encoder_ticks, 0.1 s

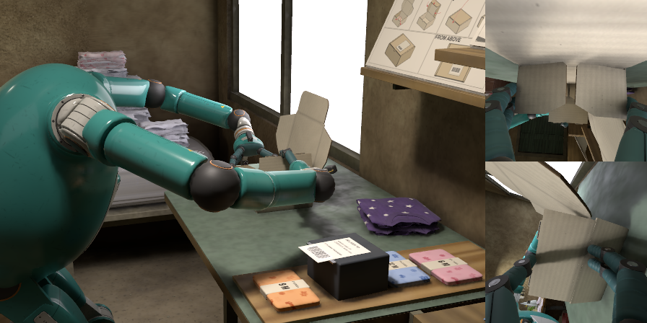R joints 70 71 -53 85 -15 52 -115, 568 -146 104, 13 97 -18, 29 -21 -93, 78, tips 0 -54 146, 12 40 147, -12 41 146. L joints 86 62 -70 82 -31 52 4, 557 66 49, -5 -89 -45, 100 -6 1, 126, tips 0 90 136, 12 -78 143, -12 -78 143. Torso joints 390. Base. Camera -38 -1553 571, 31 91 -27, 95 -32 0
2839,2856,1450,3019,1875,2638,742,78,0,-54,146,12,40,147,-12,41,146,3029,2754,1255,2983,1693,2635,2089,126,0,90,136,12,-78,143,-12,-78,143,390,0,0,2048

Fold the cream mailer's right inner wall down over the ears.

2846,2856,1437,3022,1860,2629,752,63,0,-38,146,12,38,147,-12,37,146,3032,2750,1255,2978,1693,2642,2087,126,0,79,142,12,-71,145,-12,-69,146,390,0,0,2048
